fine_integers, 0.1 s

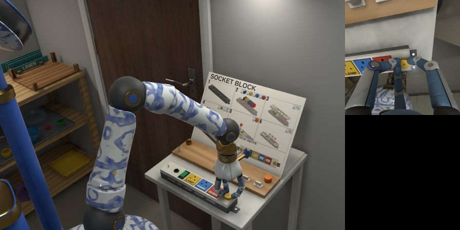R 470 -16 57, 0 1 -100, -40 -92 -1, 14, tips 0 -13 145, 15 11 147, -11 -7 140. Base. Camera -102 -731 934, 41 75 -52, 84 -53 -10
46957,-1567,5672,-30638,6380,15,1417,0,-1312,14499,1503,1127,14688,-1122,-726,14046,0,0,0

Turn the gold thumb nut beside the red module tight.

46799,-1884,5548,-30802,5995,-23,5,0,-912,14399,903,527,14388,-822,-225,14146,-4,1,1
